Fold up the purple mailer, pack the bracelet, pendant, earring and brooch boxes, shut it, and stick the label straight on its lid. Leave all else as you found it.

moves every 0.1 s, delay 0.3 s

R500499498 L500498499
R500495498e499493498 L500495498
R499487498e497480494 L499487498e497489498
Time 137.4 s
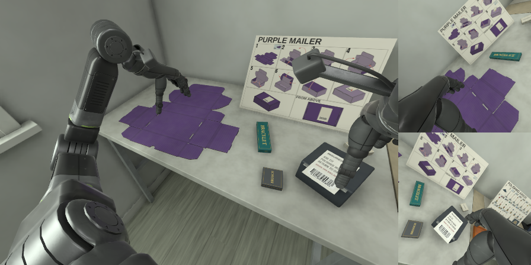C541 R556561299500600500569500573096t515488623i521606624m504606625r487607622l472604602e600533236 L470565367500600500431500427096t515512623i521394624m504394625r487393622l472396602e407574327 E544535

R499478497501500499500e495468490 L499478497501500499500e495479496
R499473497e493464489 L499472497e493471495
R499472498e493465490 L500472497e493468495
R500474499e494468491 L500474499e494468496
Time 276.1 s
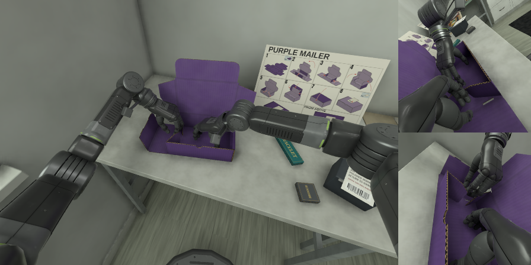C548 R504630358499600501421498561080t515499624i521594625m504594625r488595622l473595607e590568302 L471622366505600500401505510013t515467624i523439625m507439626r490460566l479461560e419592302 E503544

Rt501508501 L488493501t500506500m499494499
L482488502i500495500m500495500
L480484503
L479478503t500501500
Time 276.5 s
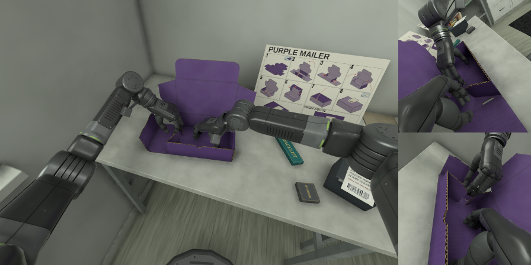C548 R504630358499600501421498561080t515499624i521594625m504594625r488595622l473595607e590568302 L469621366505600500401505510021t515471624i523435625m506435625r490460566l479461560e418591302 E503544

L480472502
L480470501
L476473501500499500500
L474480501500497500500
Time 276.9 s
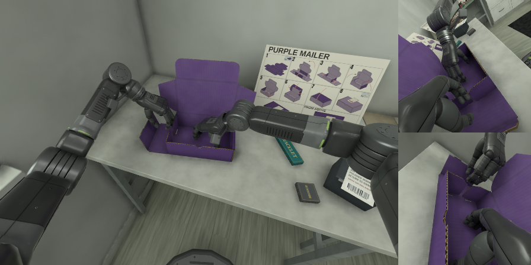C548 R505630358499600501421498561080t515499624i521594625m504594625r488595622l473595607e590568302 L460612367505600500401505510025t515473624i523433625m507433625r490460566l479461560e414587303 E503544

L475490500500496500500
L483495500500497500500
L492498499e493496498
Rt502509501 L499499499e497497500
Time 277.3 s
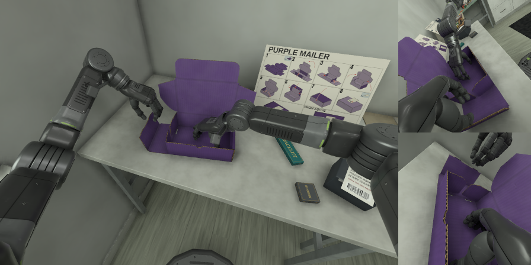C548 R505630358499600501421498561080t515499624i521594625m504594625r488595622l473595607e590568302 L450604368506600500400506507025t515473624i523433625m507433625r490460566l479461560e409583303 E503544

hold
Rt502509500
hold
hold
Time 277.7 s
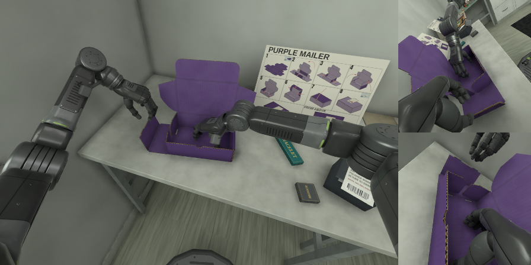C548 R505630358499600501421498561080t515499624i521594625m504594625r488595622l473595607e590568302 L448604368506600500400506506025t515473624i523433625m507433625r490460566l479461560e407582302 E503544

hold
L501499500
Rt501509501
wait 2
Rt501509502 L501506499
Rm499500500 L501513499
L500518499
L500518499
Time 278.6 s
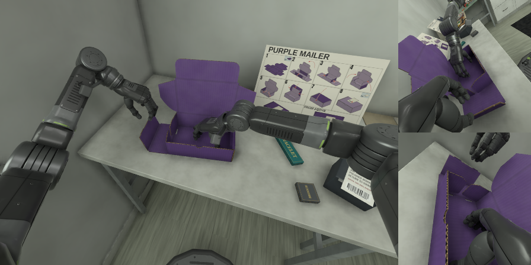C548 R505630358499600501421498561080t515499624i521594625m504594625r488595622l473595607e590568302 L448605368506600500400505506025t515473624i523433625m507433625r490460566l479461560e408583302 E503544

Rm501500500 L500519499
L500518500
Rt502509501 L500518500
L501516499
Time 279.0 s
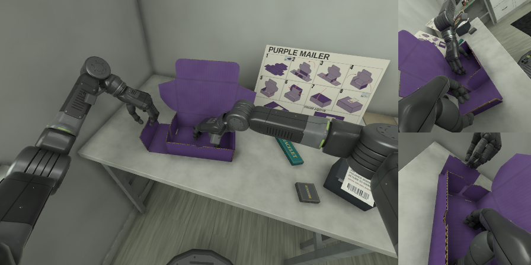C548 R505630358499600501421498561080t515499625i521594625m504594625r488595622l473595607e590568302 L448613368506600500400506505025t515473624i523433625m507433625r490460566l479461560e408586301 E503544

L501510499
Rt502509500
hold
hold
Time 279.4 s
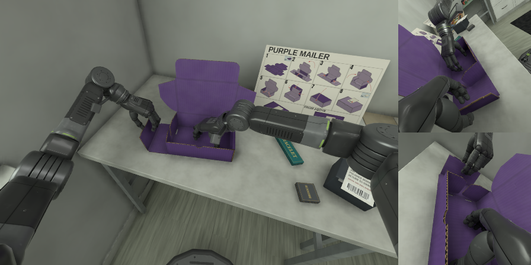C548 R505630358499600501421498561080t515499625i521594625m504594625r488595622l473595607e590568302 L448619368506600500400506506025t515473624i523433625m507433625r490460566l479461560e408588300 E503544

hold
Rm499500500 Lt500495500i500505500m500505500
hold
Rt501510501 Lt500495500i500505500m500505500
Lt500496500i500505500m500505500
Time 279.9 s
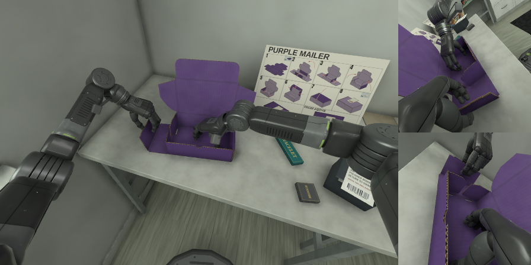C548 R505630358499600501421498561080t515499624i521594625m504594625r488595622l473595607e590568302 L448619368506600500400505505025t515473624i523433625m507433625r490460566l479461560e408588300 E503544

Lt500496500i500505500m500505500
Lt500496500i500505500m500506500
Lt500496500i500506500m500506500
Lt500496500i500506500m500506500
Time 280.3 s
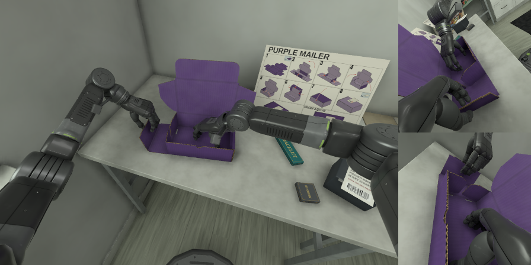C548 R505630358499600501421498561080t515499624i521594625m504594625r488595622l473595607e590568302 L448619368506600500400506505012t515467624i523440626m507440626r490460566l479461560e408588300 E503544

Rt502510502 Lt500495500i500506500m500505500
Rm501500500 Lt500493498i499503499m499504498
Lt502480492i498508496m499509494r500500497l500500498
Lt504469484i496513492m498515490l501500497
